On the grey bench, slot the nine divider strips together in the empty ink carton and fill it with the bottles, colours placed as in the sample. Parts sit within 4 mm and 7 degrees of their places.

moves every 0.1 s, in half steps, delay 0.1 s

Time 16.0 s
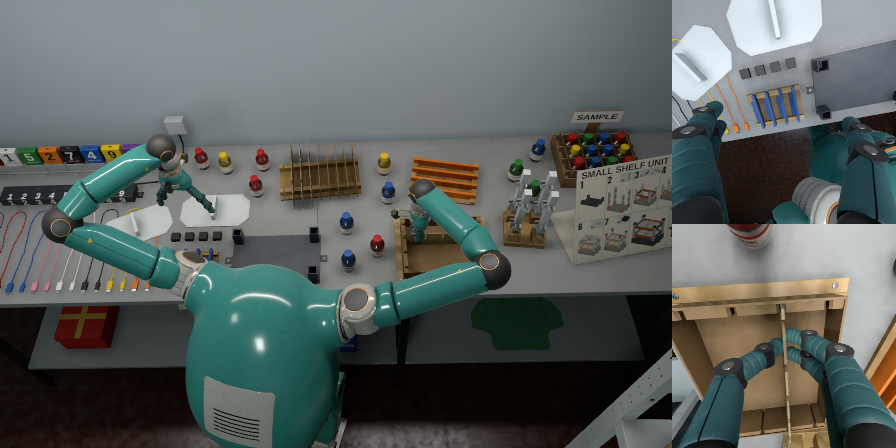C555 R547870496500600509502491600000t500493645i512508646m488508646e580804425 L382825497499600500596501473126t500575645i512426647m488426647e323782454

hold
R500500500
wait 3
Rt500507497i500494498m500494498
Rt500501500i500499500m500499500
Rt500499500i500501500m500501500
Rt500497500i500503500m500502500
Rt500497499i500504499m500504499
Ri500503500
Rt500497500m500502500
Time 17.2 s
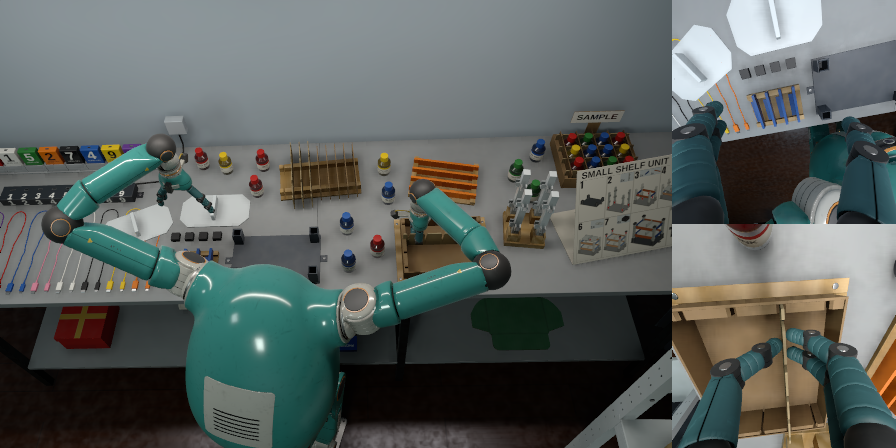C555 R547870496500600509502491600004t500489645i512511646m488510646e580804425 L382825497499600500596501473126t500575645i512426647m488426647e323782454

hold
R500492500
R498474502
R488456508500494500500
R463444519500482500500
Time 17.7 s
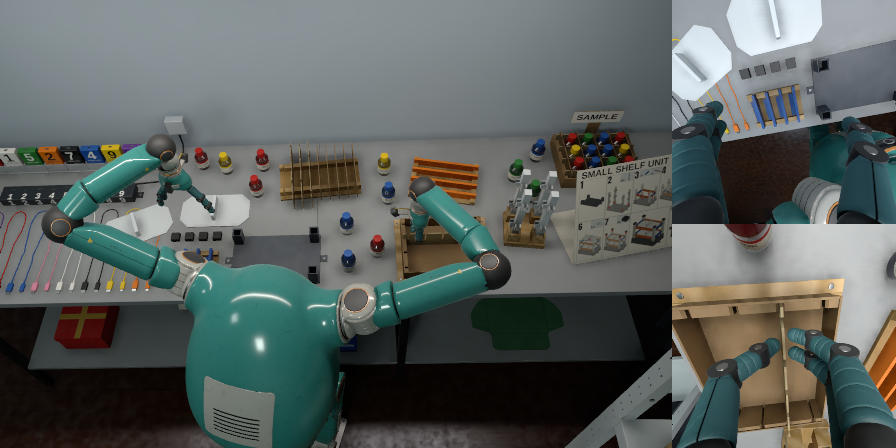C555 R546866497500600509501491600008t500487645i512512647m488512646e580804425 L382825497499600500596501473126t500575645i512426647m488426647e323782454

R441448530500472498500
R429468538500468498500
R423486540500466500500
R423494538500464500500e470490571
R427498538500464500500e468490567
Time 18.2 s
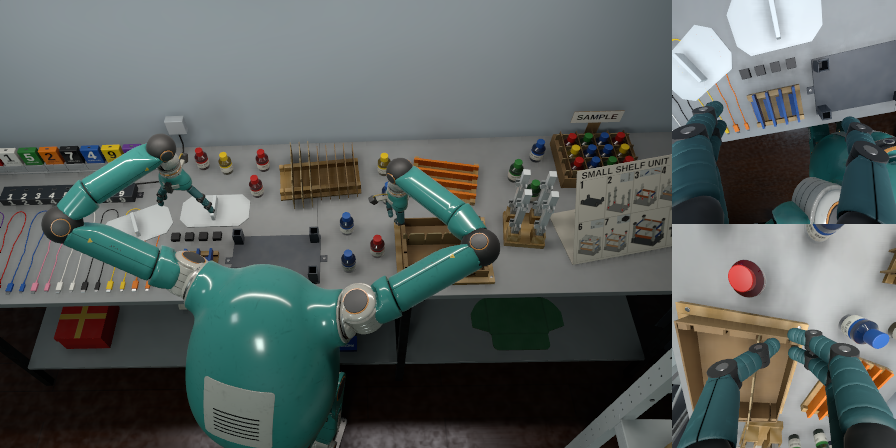C555 R529857505499600509473491596008t500487645i512512647m488512646e575801439 L382825497499600500596501473126t500575645i512426647m488426647e323782454

R429500538500464500500e468496563
R429500536500464500500e464500563
R431500534500464500500e460498561
R433500534500464500500
R433500534500466500500
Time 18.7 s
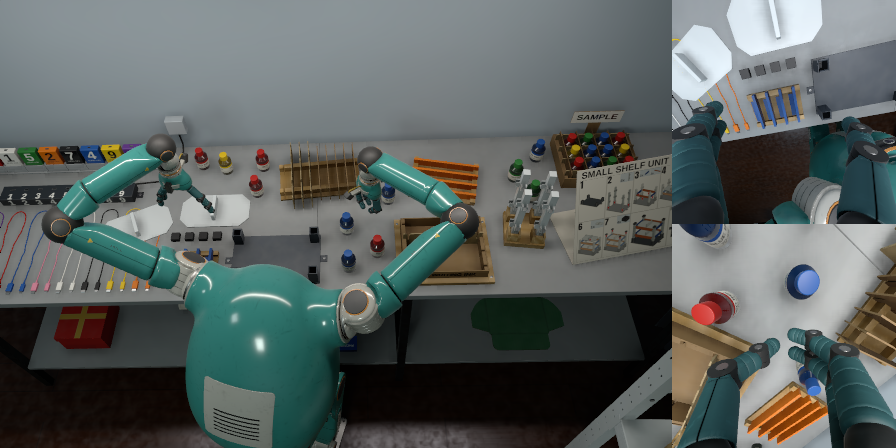C555 R509857515496600508442492581008t500487645i512512647m488512646e565800457 L382825497499600500596501473126t500575645i512426647m488426647e323782454

R433502534500466500500
R435502534500464500500
R435500534500464500500
R433500534500464500500e447502545
R433500534500464500500e441502544
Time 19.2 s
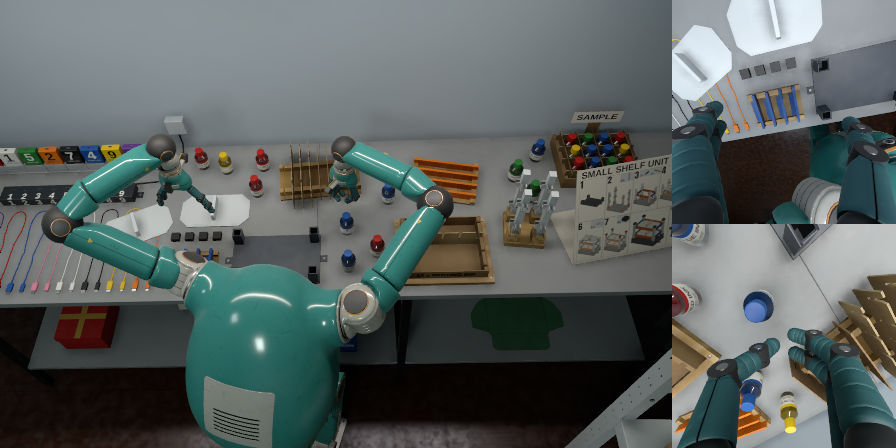C555 R490857525495600505418493556008t500487645i512512647m488512646e552801473 L382825497499600500596501473126t500575645i512426647m488426647e323782454

R431500534500466500500e435504544
R431500536500466500500e433504540
R429500536500464500500
R427500536500464500500
R425502538500464500500
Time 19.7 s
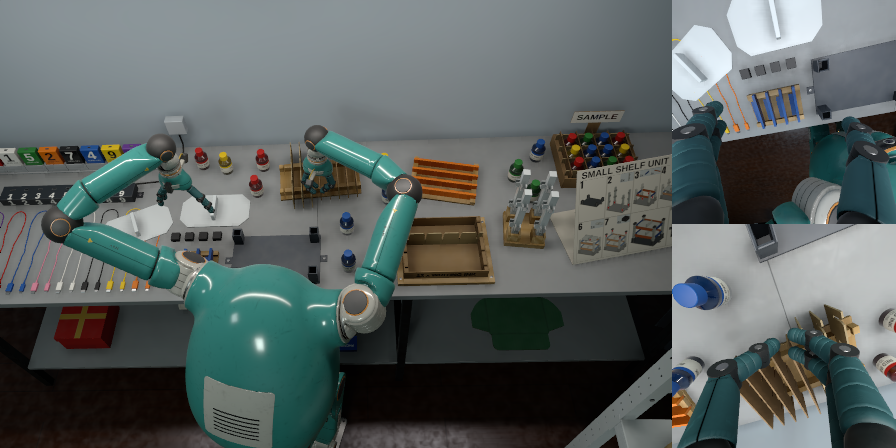C555 R471857535494600502403493525008t500487645i512512647m488512646e533802484 L382825497499600500596501473126t500575645i512426647m488426647e323782454

R423506540500466500500
R425512538500468498500
R437518532502474500500
R459520521502482500500
R482520512500488500500
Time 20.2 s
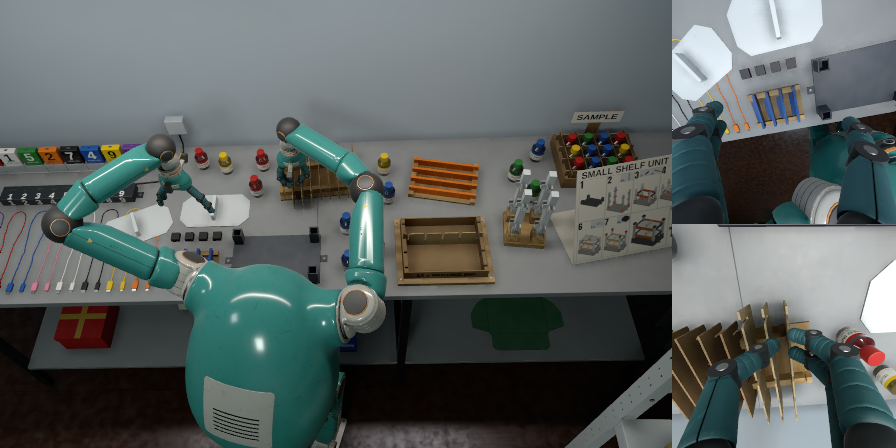C555 R451860544494600500400494497008t500487645i512512647m488512646e509807491 L382825497499600500596501473126t500575645i512426647m488426647e323782454

R494512504
hold
hold
hold
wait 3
R500514500e502500500
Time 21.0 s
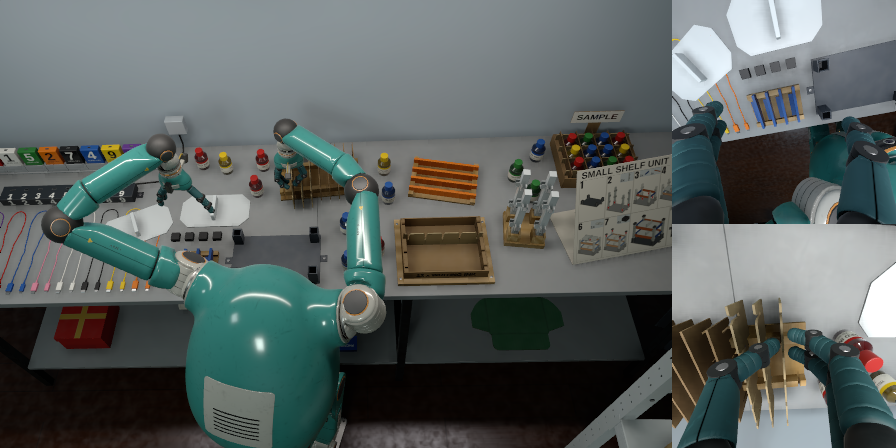C555 R450862545494600500400494493008t500487645i512512647m488512646e506809492 L382825497499600500596501473126t500575645i512426647m488426647e323782454

R500530500e504506500
R500532500
R500526500
R500516500
hold
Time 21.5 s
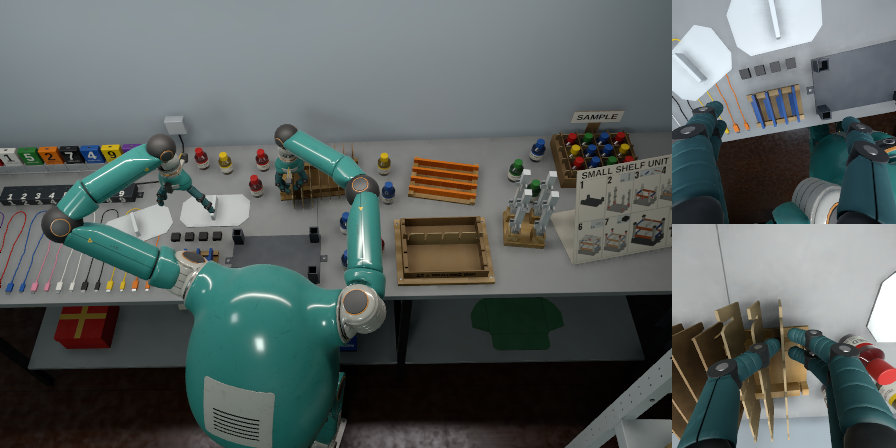C555 R450868545494600500400494493008t500487645i512512647m488512646e506811492 L382825497499600500596501473126t500575645i512426647m488426647e323782454

hold
hold
Rt500505500i500495500m500496500
hold
Rt500505500i500495500m500495500
Rt500505500i500495500m500495500
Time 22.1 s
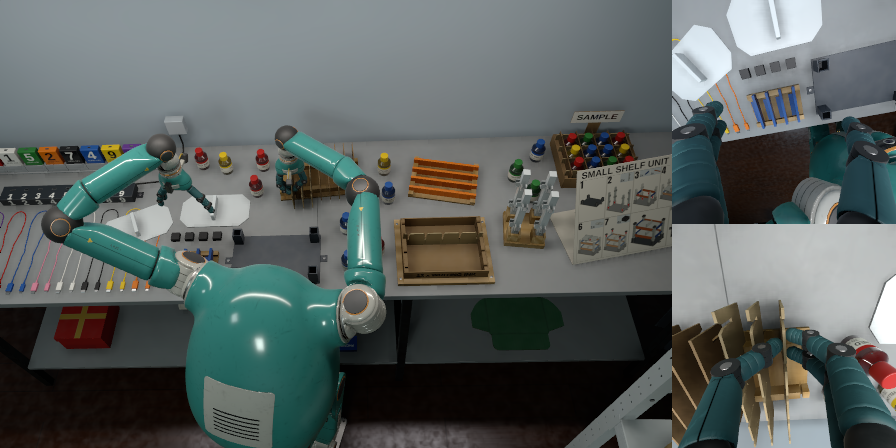C555 R450869545494600500400494493001t500490646i512509647m488509646e506812492 L382825497499600500596501473126t500575645i512426647m488426647e323782454

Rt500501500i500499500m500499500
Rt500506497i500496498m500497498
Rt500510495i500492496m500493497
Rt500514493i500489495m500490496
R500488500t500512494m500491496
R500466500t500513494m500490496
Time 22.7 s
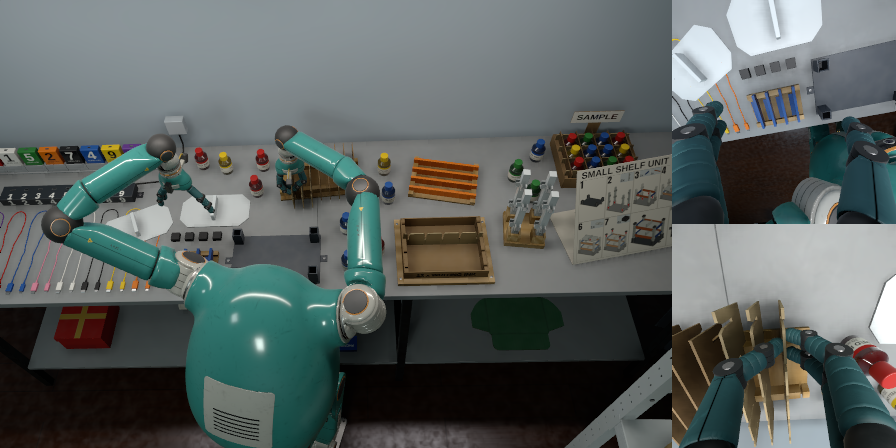C555 R450869545494600500400494493000t500492645i512507647m488508647e506812492 L382825497499600500596501473126t500575645i512426647m488426647e323782454

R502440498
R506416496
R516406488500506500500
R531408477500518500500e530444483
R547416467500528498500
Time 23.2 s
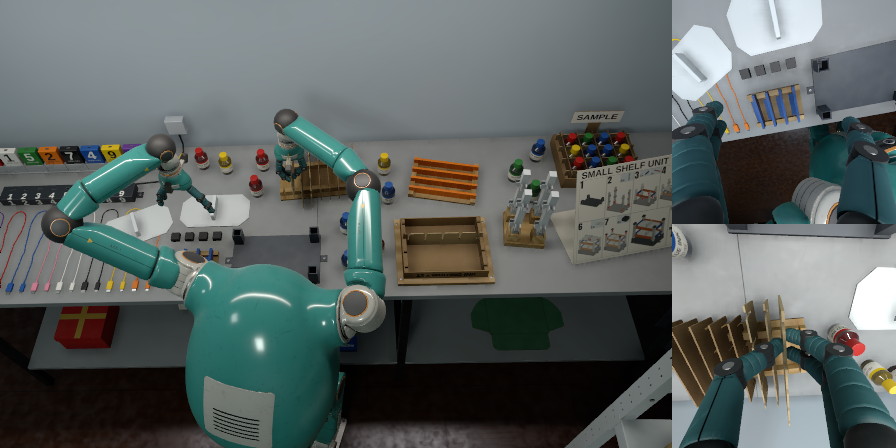C555 R453849543494600500400494497000t500493645i512507647m488508647e507803491 L382825497499600500596501473126t500575645i512426647m488426647e323782454

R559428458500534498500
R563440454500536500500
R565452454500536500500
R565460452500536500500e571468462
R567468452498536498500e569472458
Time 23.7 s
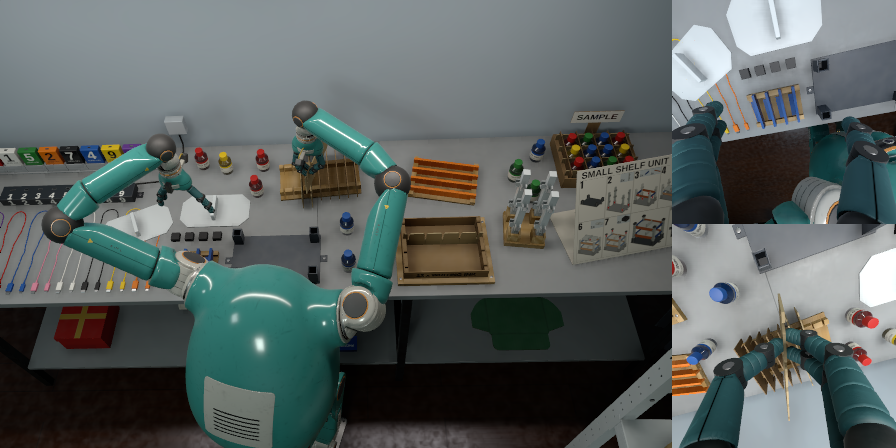C555 R469831531495600503405494529000t500493645i512507647m488508647e525792483 L382825497499600500596501473126t500575645i512426647m488426647e323782454

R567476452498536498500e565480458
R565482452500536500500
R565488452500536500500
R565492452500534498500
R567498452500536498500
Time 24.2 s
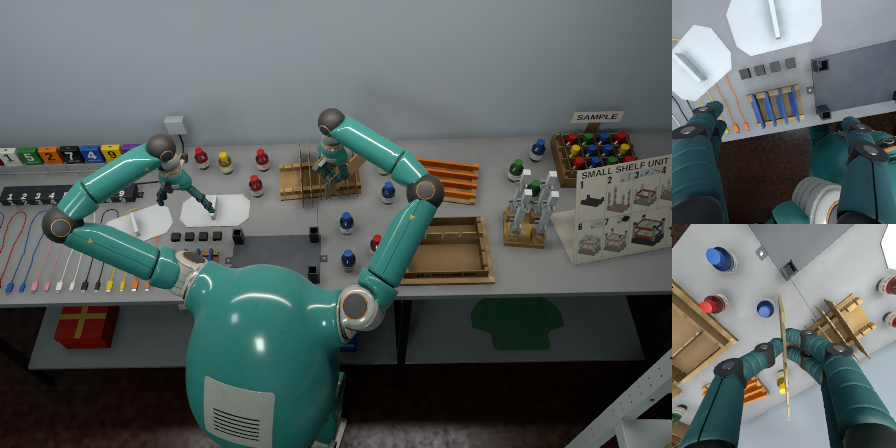C555 R488826517497600505420494560000t500493645i512507647m488508647e544787471 L382825497499600500596501473126t500575645i512426647m488426647e323782454

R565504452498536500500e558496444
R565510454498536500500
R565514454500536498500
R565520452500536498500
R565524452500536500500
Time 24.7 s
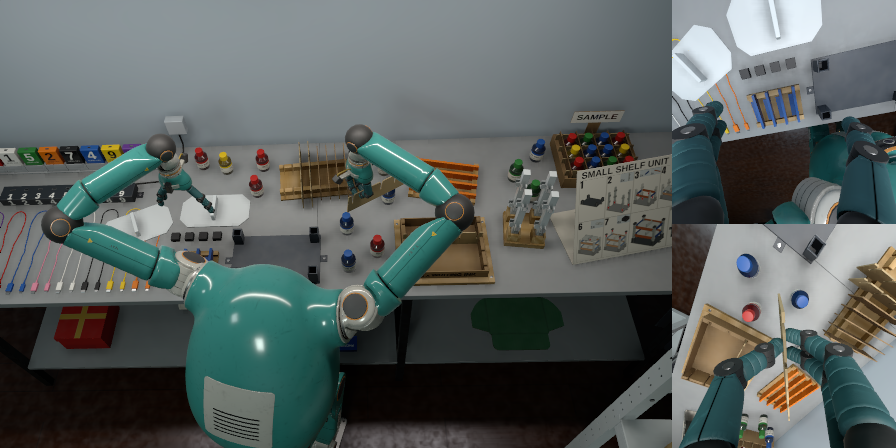C555 R507828504499600506446495584000t500493645i512507647m488508647e560787455 L382825497499600500596501473126t500575645i512426647m488426647e323782454

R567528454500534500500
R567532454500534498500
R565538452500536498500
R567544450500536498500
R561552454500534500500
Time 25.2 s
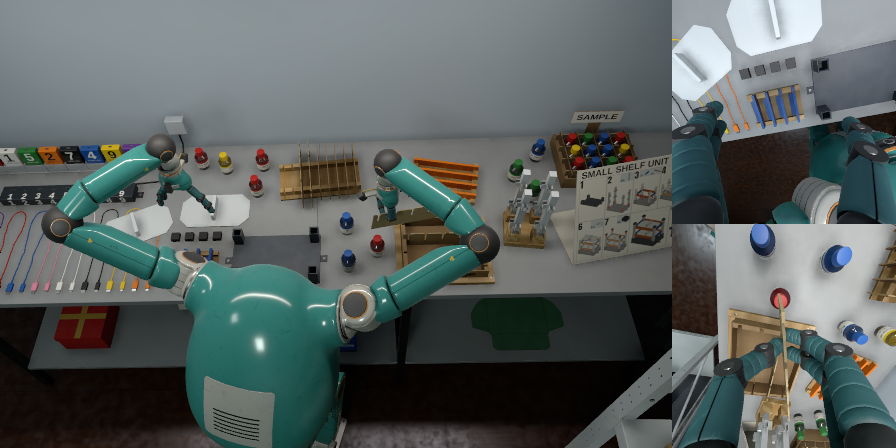C555 R525838491502600507477494597000t500493645i512507647m488508647e573793436 L382825497499600500596501473126t500575645i512426647m488426647e323782454

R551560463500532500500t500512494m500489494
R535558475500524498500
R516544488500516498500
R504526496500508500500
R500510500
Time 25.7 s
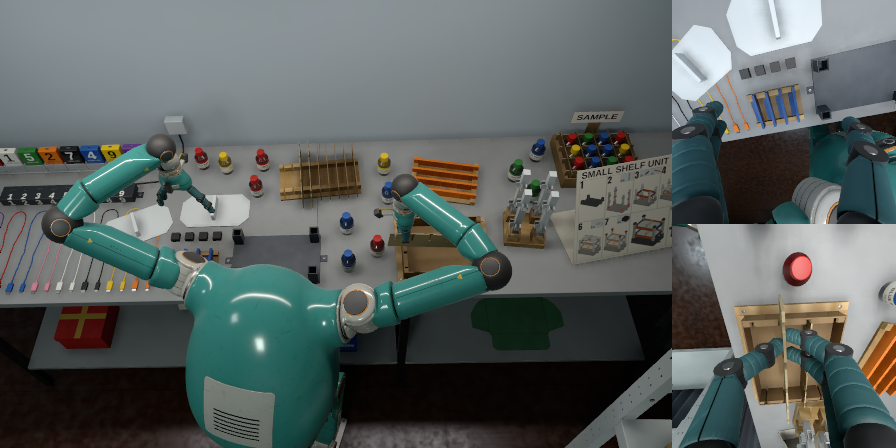C555 R535852484504600506500494600000t500493645i512507647m488508646e579799422 L382825497499600500596501473126t500575645i512426647m488426647e323782454

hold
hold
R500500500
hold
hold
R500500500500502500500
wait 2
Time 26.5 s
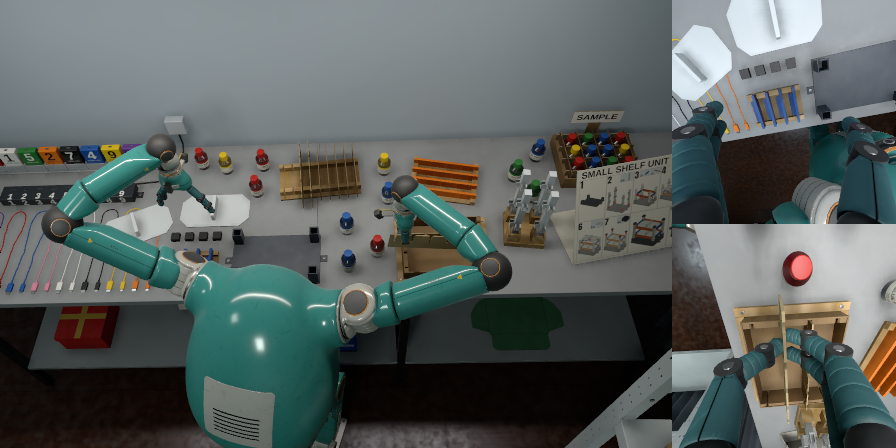C555 R535852484504600506501494600000t500493645i512507647m488508646e579799422 L382825497499600500596501473126t500575645i512426647m488426647e323782454

R514498500500500492500
R528496499502500484500
R532494497502500482500
R534498497503500480500e498492494
R528510499503500480500
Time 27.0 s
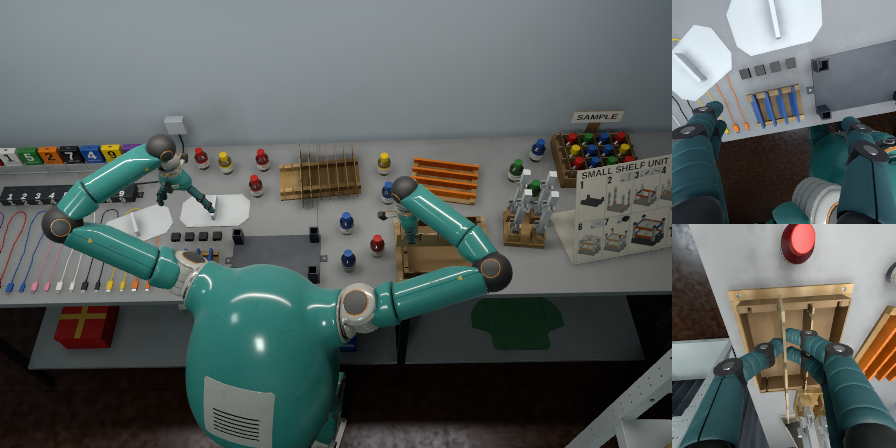C555 R541851483515599508501492600000t500493645i512507647m488508646e579799421 L382825497499600500596501473126t500575645i512426647m488426647e323782454

R522520499502502484500
R512528498500502490500
R504528498
R500524500
R500520500
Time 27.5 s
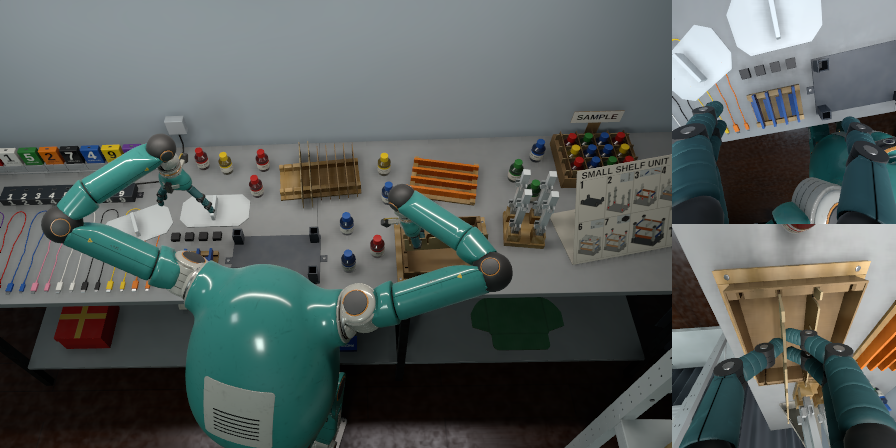C555 R546858483525597508500491600000t500493645i512507647m488508646e579800421 L382825497499600500596501473126t500575645i512426647m488426647e323782454

R498516500
R498512500
R496506500
R494502500
R498500500502500504500
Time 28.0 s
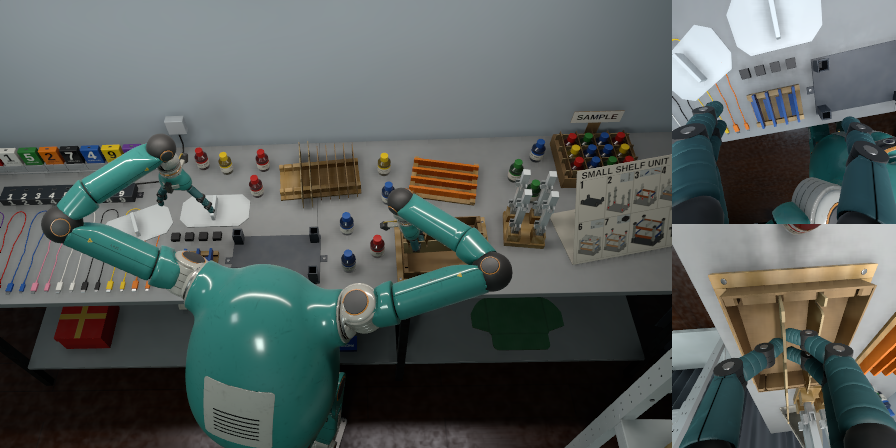C555 R545861483525597508500491600000t500493645i512507647m488508646e579800422 L382825497499600500596501473126t500575645i512426647m488426647e323782454

R502500500502500506500t500511495i500489495m500490496
R504502500500500508500
R504504500500500508500
R504504500500500508500
R504506500500500506500
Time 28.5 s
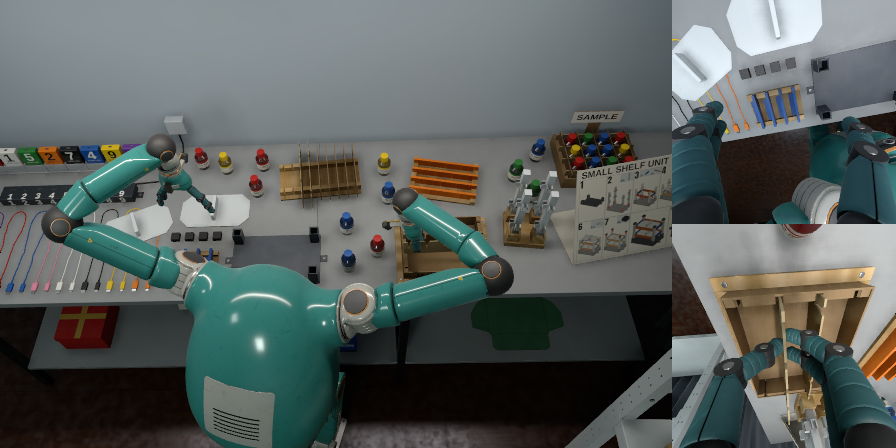C555 R546861483519598509501491600000t500493645i512507647m488508646e580801419 L382825497499600500596501473126t500575645i512426647m488426647e323782454

R504512500500500504500
R502518500500500504500
R502512500
hold
hold
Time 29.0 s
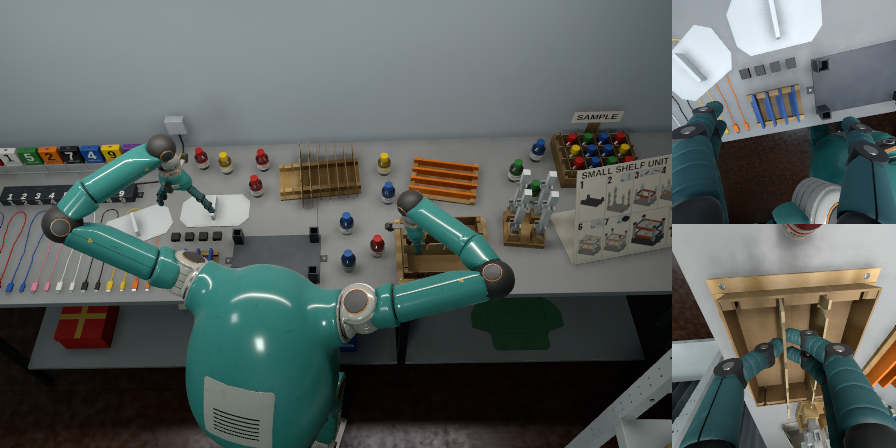C555 R546864483515598509501491600000t500493645i512507647m488508646e580802418 L382825497499600500596501473126t500575645i512426647m488426647e323782454

hold
hold
R500510500
R500518500
R500518500
R500514500
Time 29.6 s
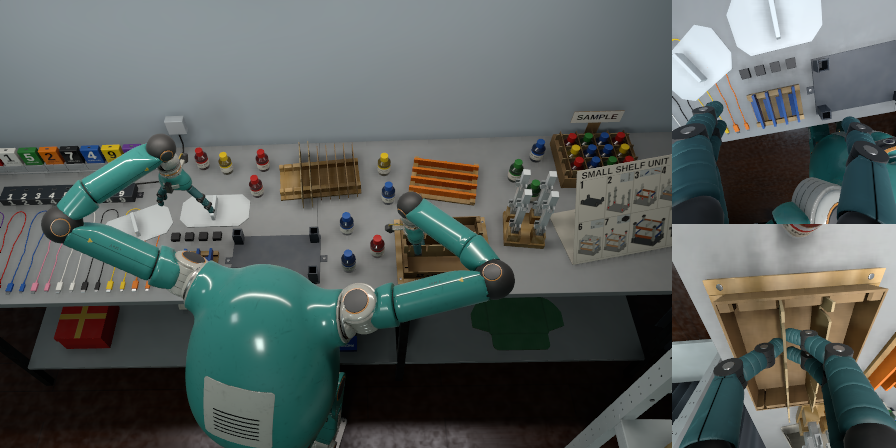C555 R546867483515598509501491600000t500493645i512507647m488508646e580802418 L382825497499600500596501473126t500575645i512426647m488426647e323782454

R500508500
hold
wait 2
R500502500
hold
R500502498
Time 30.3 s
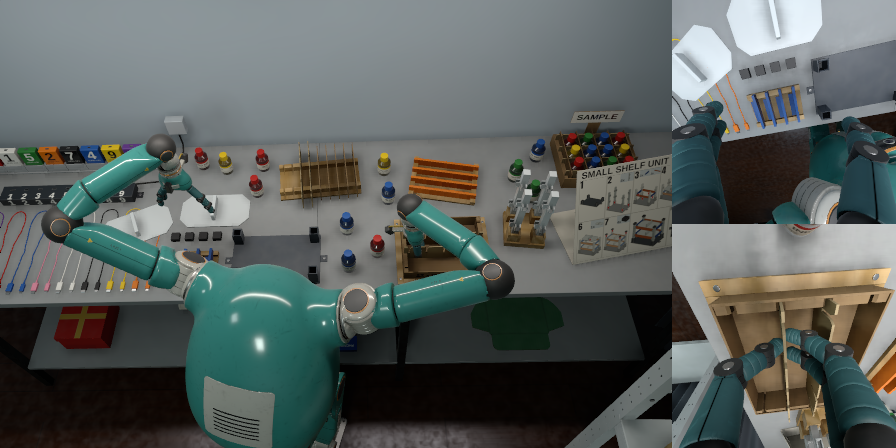C555 R546868483515598509501491600000t500493645i512507647m488508646e581803418 L382825497499600500596501473126t500575645i512426647m488426647e323782454

R500502500
R500504500
hold
R500502500
R500502500
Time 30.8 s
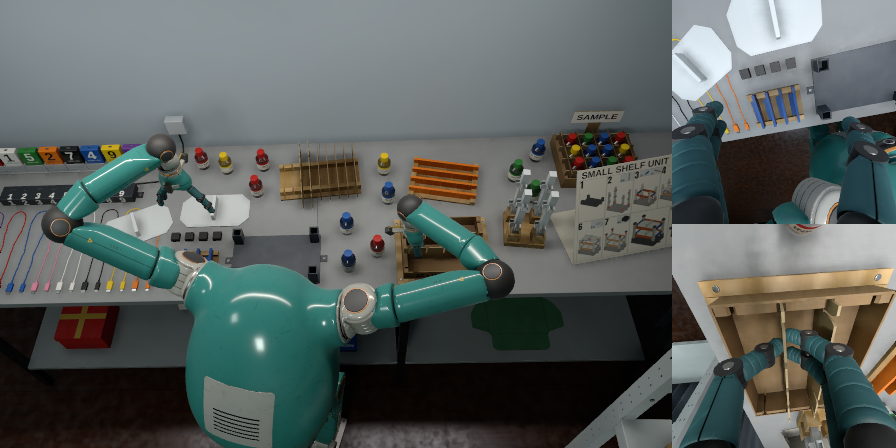C555 R546869483515598509501491600000t500493645i512507647m488508646e581803418 L382825497499600500596501473126t500575645i512426647m488426647e323782454

R500502500
R500502500
R500502500
R500502500
R500504500
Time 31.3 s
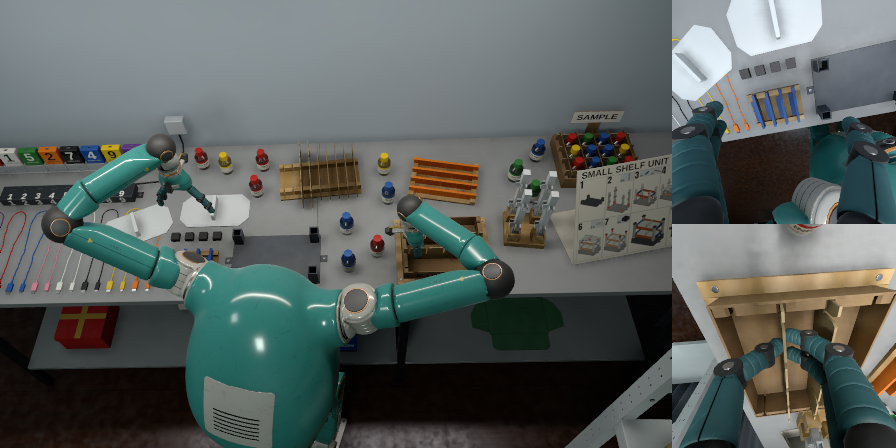C555 R546870483515598509501491600000t500493645i512507647m488508646e581803418 L382825497499600500596501473126t500575645i512426647m488426647e323782454

hold
R500502500
R500502500
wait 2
R500500500t500505498i500494498m500494498
Rt500499500i500499500m500499500
Rt500498500i500502500m500502500
Rt500498500i500503500m500503500
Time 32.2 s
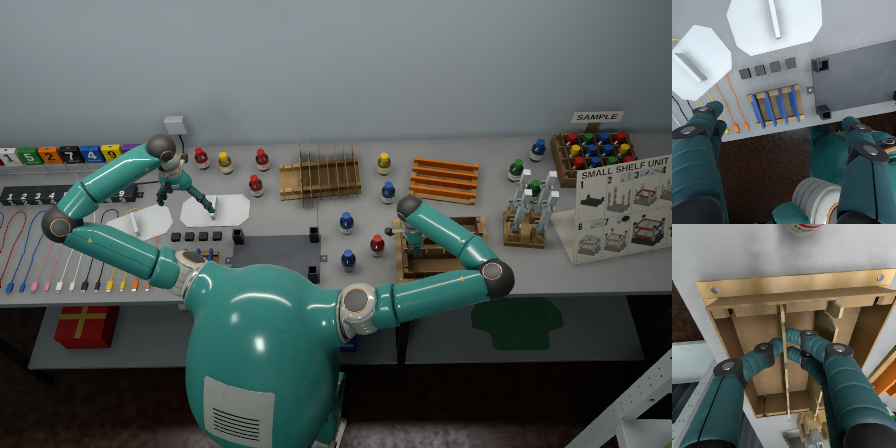C555 R546870483515598509501491600000t500491646i512508647m488508647e581803418 L382825497499600500596501473126t500575645i512426647m488426647e323782454

Rt500497500i500504500m500504500
hold
Rm500501500
Rt500498500
R500488500
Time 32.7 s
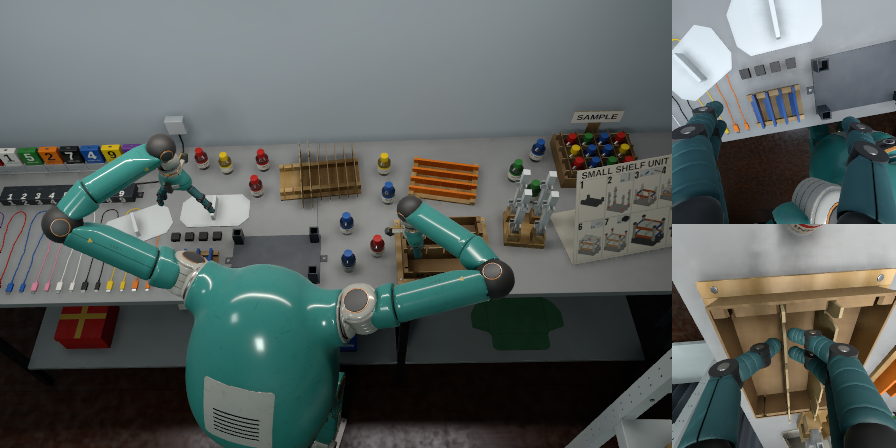C555 R546870483515598509501491600007t500488646i512512647m488512647e581803418 L382825497499600500596501473126t500575645i512426647m488426647e323782454

R498468502
R484452512500492500500
R461446529498480500500
R443454542498470500500
R433472548496466500500
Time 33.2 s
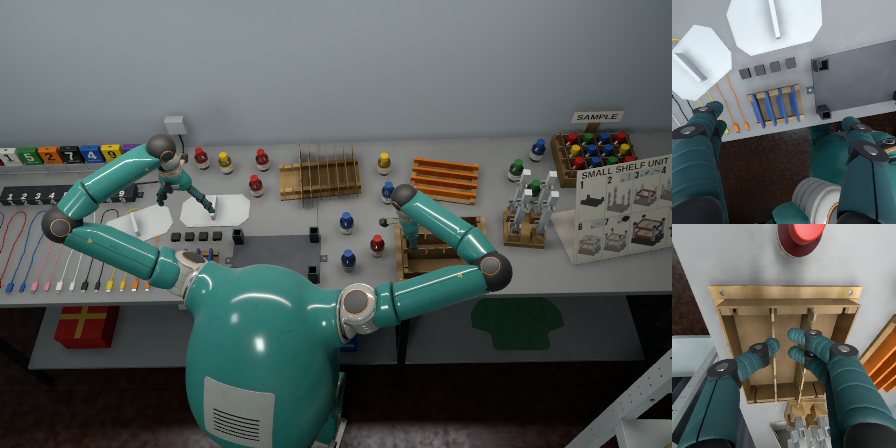C555 R540860487514598510491492599008t500487646i512512647m488512647e580801422 L382825497499600500596501473126t500575645i512426647m488426647e323782454

R429488550496464500500
R431496550498464500500e470486579
R433500546498464500500
R435500546498464500500
R437502544496464502500
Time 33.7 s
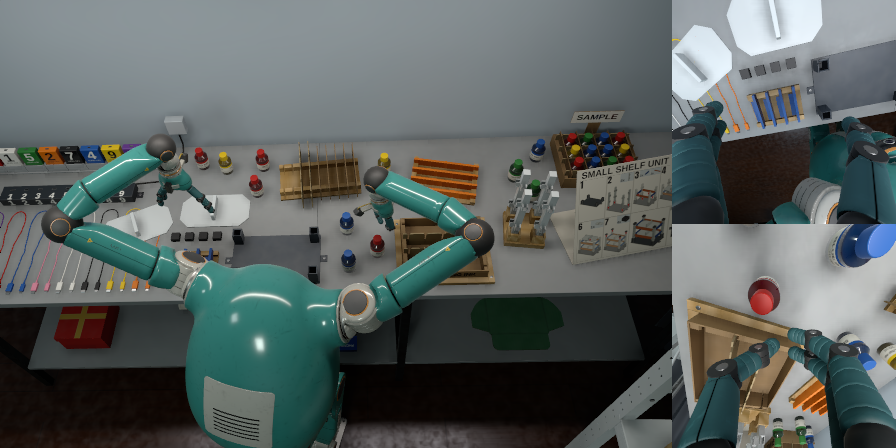C555 R521857501511599511458495590008t500487646i512512647m488512647e572798444 L382825497499600500596501473126t500575645i512426647m488426647e323782454

R439502544496464502500
R439500544496464502500
R441500542498466502500
R441500542498466502500e459498549
R441500544498464502500
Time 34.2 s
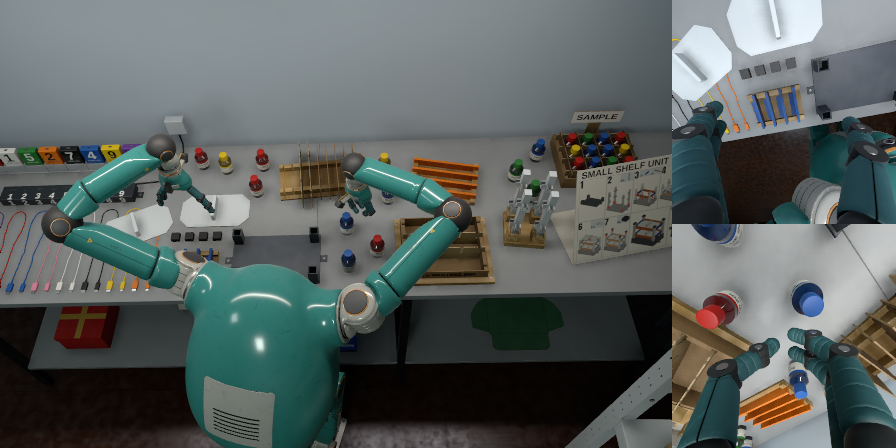C555 R504857513506599510430497571008t500487646i512512647m488512647e562799462 L382825497499600500596501473126t500575645i512426647m488426647e323782454

R439500544496464502500
R441502542496464502500
R439500544498464504500
R439500544498466504500
R437500544496466504500e439508542
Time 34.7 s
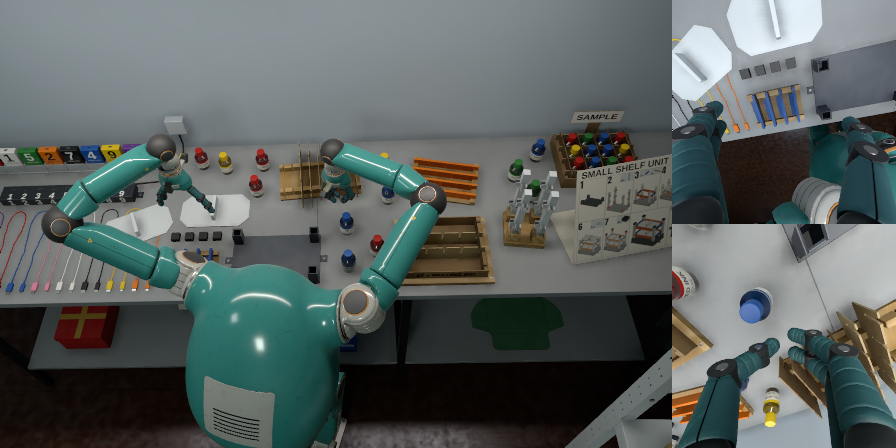C555 R487857525501600508410497543008t500487646i512512647m488512647e548801475 L382825497499600500596501473126t500575645i512426647m488426647e323782454

R435500546496464504500e435504538
R433500548498464504500
R431502550498464504500
R431506550496466504500
R435514548496468502500
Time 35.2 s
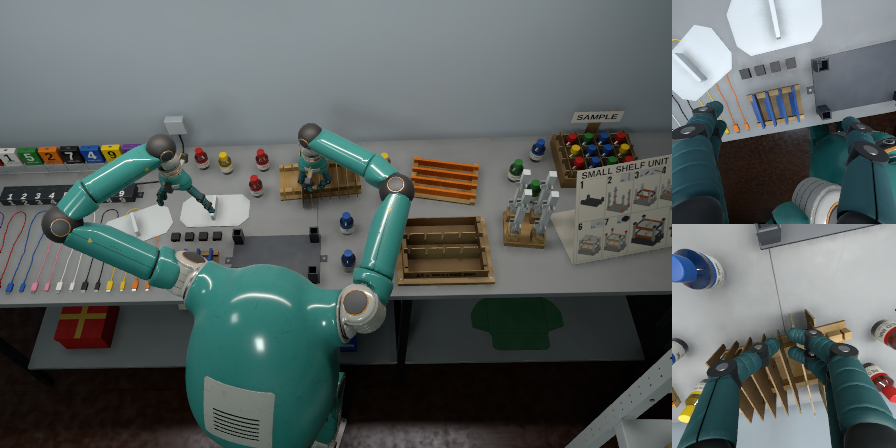C555 R468857538496600503401495511008t500487646i512512647m488512647e529804486 L382825497499600500596501473126t500575645i512426647m488426647e323782454

R447520539498474502500
R467522523500484502500
R488518512502492502500
R498508504
R498502500500498500500
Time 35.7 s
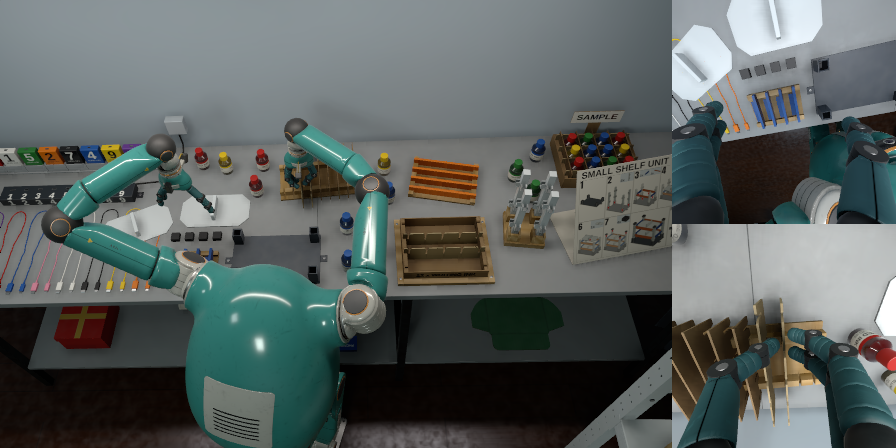C555 R458862545494600500400494493008t500487646i512512647m488512647e513809491 L382825497499600500596501473126t500575645i512426647m488426647e323782454

hold
hold
hold
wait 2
R500514500
R500530500e504508500
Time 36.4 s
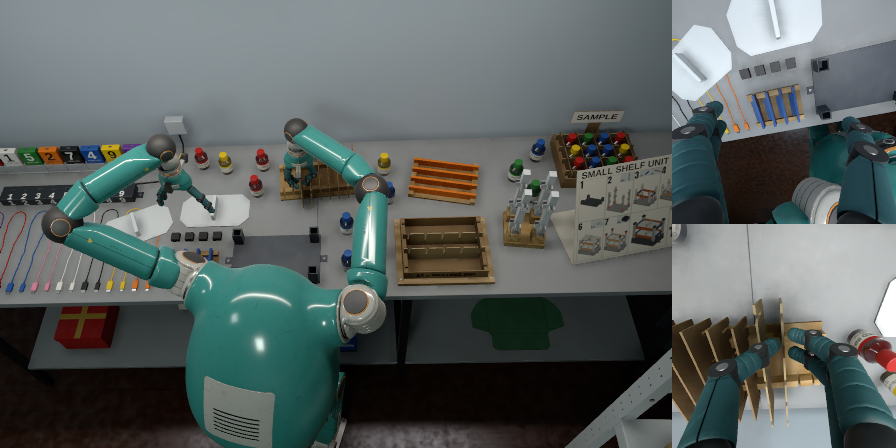C555 R458862545494600500400494493008t500487646i512512647m488512647e512809491 L382825497499600500596501473126t500575645i512426647m488426647e323782454

R500532500
R500524500
R500516498
hold
hold
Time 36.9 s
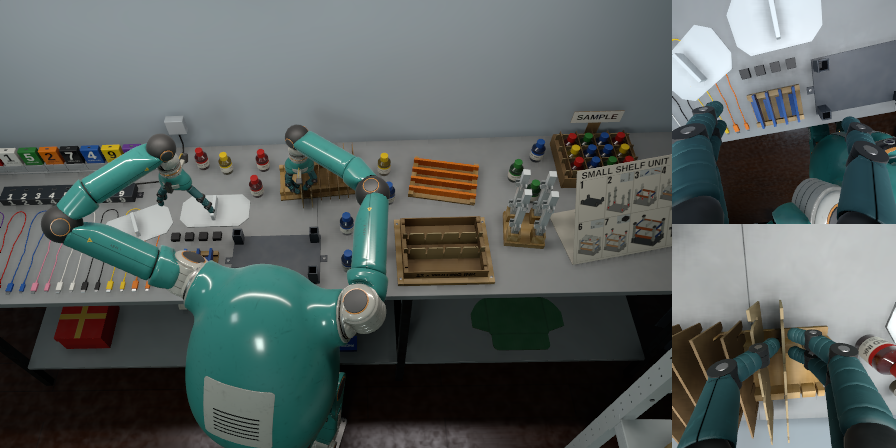C555 R457869545494600500400494493008t500487646i512512647m488512647e513812492 L382825497499600500596501473126t500575645i512426647m488426647e323782454

hold
Rt500505500i500494500m500495500
hold
Rt500505500i500493499m500495500
Rt500503500i500498499
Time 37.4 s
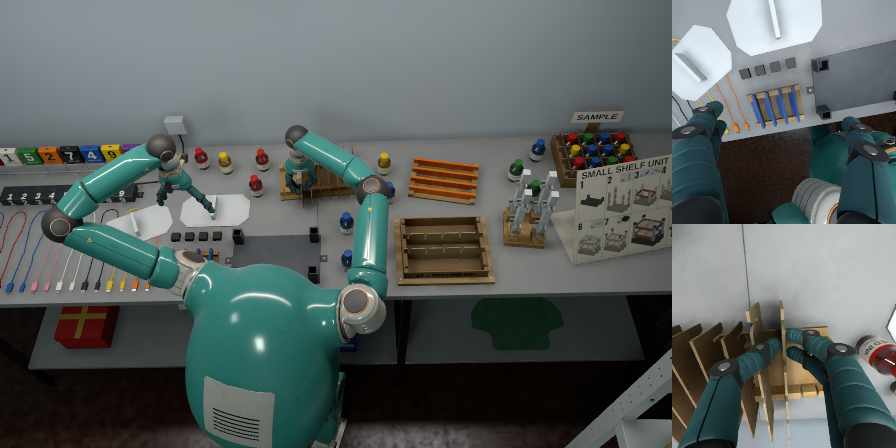C555 R458869545494600500400494493002t500490646i512509647m488509647e513812492 L382825497499600500596501473126t500575645i512426647m488426647e323782454

Rt500505497i500495497m500496498
Rt500510495i500492496m500493496
Rt500513493i500489495m500491495
hold
R500488500m500491496
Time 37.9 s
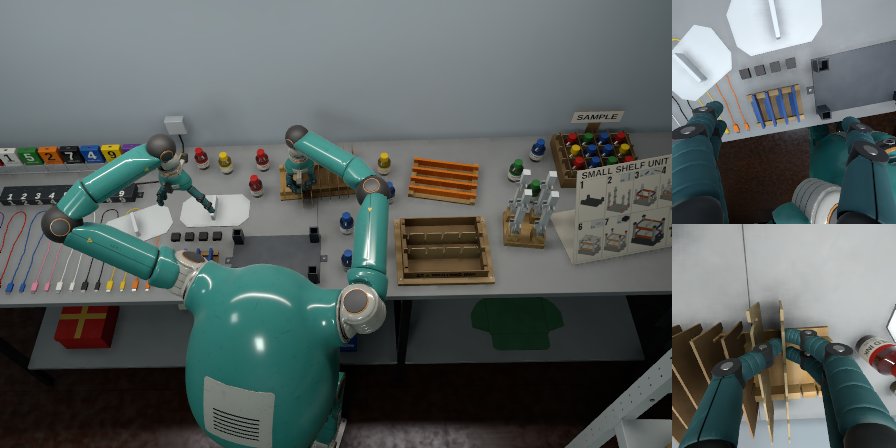C555 R458869545494600500400494493000t500492645i512507646m488507646e513812492 L382825497499600500596501473126t500575645i512426647m488426647e323782454

R500466500
R502438500
R504416496
R514406486500508500500
R529408473500518500500e533446479
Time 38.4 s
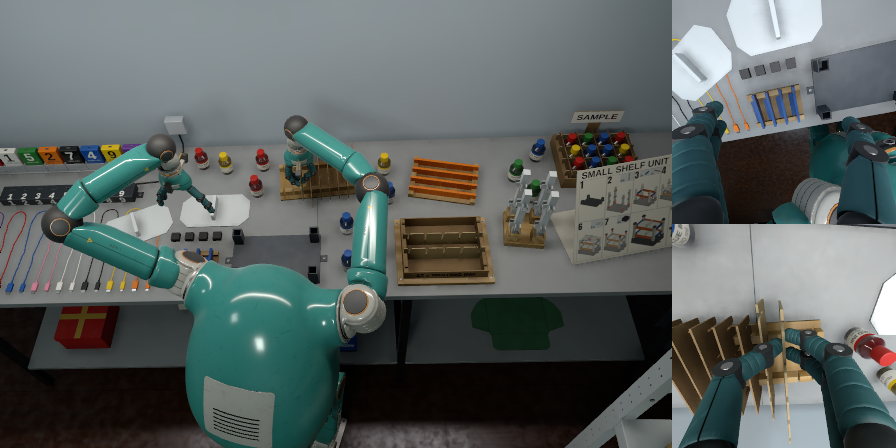C555 R458856545494600500400494493000t500492645i512507646m488507646e513806491 L382825497499600500596501473126t500575645i512426647m488426647e323782454

R543416459500528500500e551444473
R553428447500534500500e567454468
R558440444500536500500e571462464
R560454442500536498500e569466460
R560460442500536498500
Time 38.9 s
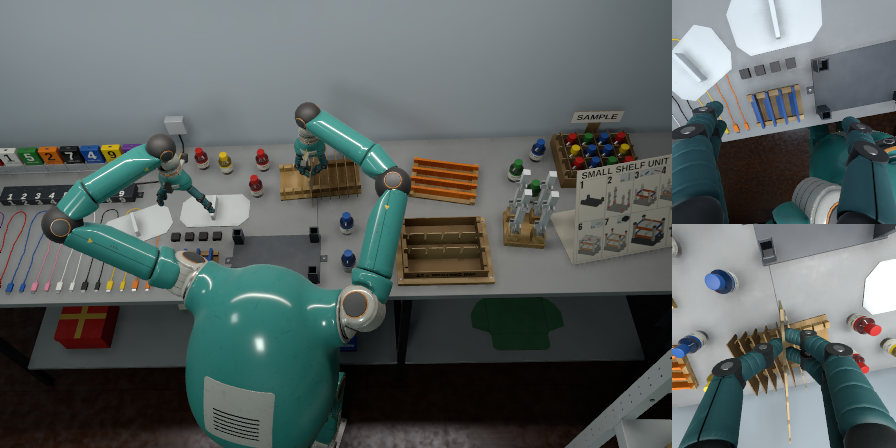C555 R470835533494600503402494519000t500492645i512507646m488507646e528793483 L382825497499600500596501473126t500575645i512426647m488426647e323782454

R560468442498536500500
R562476442498536500500
R562482442498536500500
R560488442500536500500
R560492442500536498500e556486441
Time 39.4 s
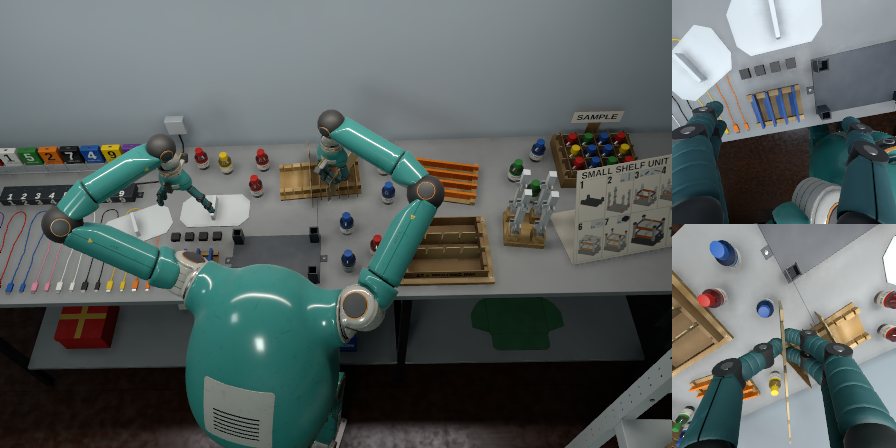C555 R487827517496600504414494551000t500492645i512507646m488507646e547788470 L382825497499600500596501473126t500575645i512426647m488426647e323782454

R560498442500536498500
R558504442500536500500
R560510444498536500500
R560514444498536500500
R560520442500536498500
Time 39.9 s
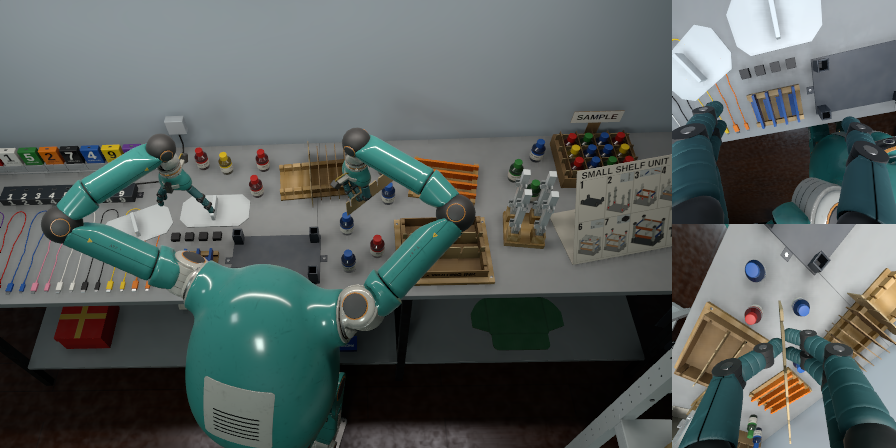C555 R504827500498600506437494578000t500492645i512507646m488507646e562787453 L382825497499600500596501473126t500575645i512426647m488426647e323782454

R560524442500536498500
R560528442500536500500
R560532442500536500500
R560538442500536498500
R562544442500536498500
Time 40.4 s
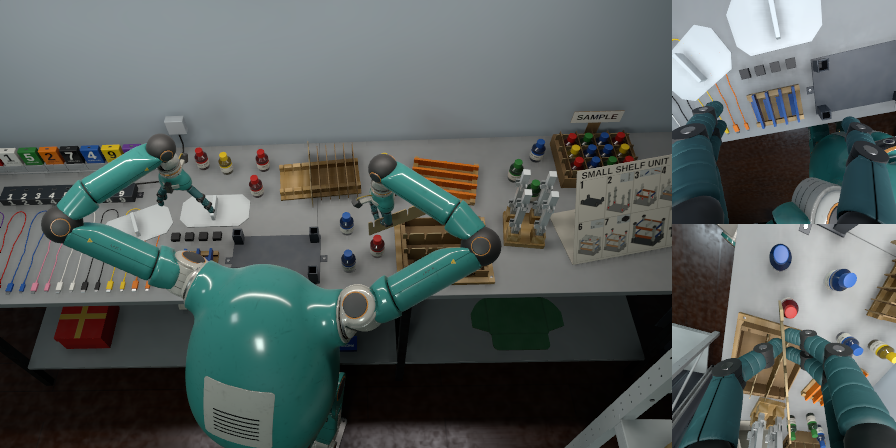C555 R521834484501600507468494594000t500492645i512507646m488507646e575793432 L382825497499600500596501473126t500575645i512426647m488426647e323782454

R555552445500534500500
R545560455500532500500
R531556469498524498500
R514544484500516498500
R504528496500508500500
